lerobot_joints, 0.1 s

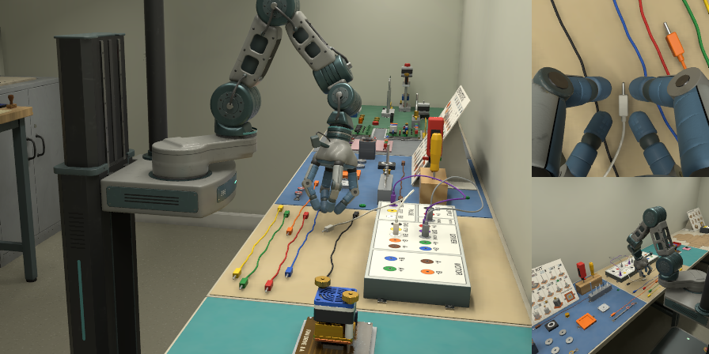R joints -48 47 16 133 27 33 -123, 431 -8 66, -8 -38 -92, -34 88 -33, 32, tips 0 -25 158, 25 0 158, 0 25 157, -25 0 157. Torso joints 556. Base. Camera 617 -1551 525, -21 95 -24, 98 22 1
{"j1.pos": -47.9, "j2.pos": 47.5, "j3.pos": 16.2, "j4.pos": 133.1, "j5.pos": 26.9, "j6.pos": 33.0, "j7.pos": -122.7, "grip.pos": 20, "thumb_x.pos": 0.0, "thumb_y.pos": -25.0, "thumb_z.pos": 157.6, "index_x.pos": 24.8, "index_y.pos": 0.0, "index_z.pos": 157.5, "middle_x.pos": 0.0, "middle_y.pos": 25.5, "middle_z.pos": 157.4, "ring_x.pos": -25.3, "ring_y.pos": 0.0, "ring_z.pos": 157.4, "t1.pos": 556.3, "forward.pos": 0.0, "left.pos": 0.0, "turn_left.pos": 0.0}

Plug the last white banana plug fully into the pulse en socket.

{"j1.pos": -47.7, "j2.pos": 42.4, "j3.pos": 23.5, "j4.pos": 126.9, "j5.pos": 32.6, "j6.pos": 38.3, "j7.pos": -122.3, "grip.pos": 20, "thumb_x.pos": 0.0, "thumb_y.pos": -24.9, "thumb_z.pos": 157.4, "index_x.pos": 24.9, "index_y.pos": 0.0, "index_z.pos": 157.5, "middle_x.pos": 0.0, "middle_y.pos": 25.6, "middle_z.pos": 157.1, "ring_x.pos": -26.0, "ring_y.pos": 0.0, "ring_z.pos": 157.2, "t1.pos": 556.3, "forward.pos": 0.0, "left.pos": 0.0, "turn_left.pos": 0.0}
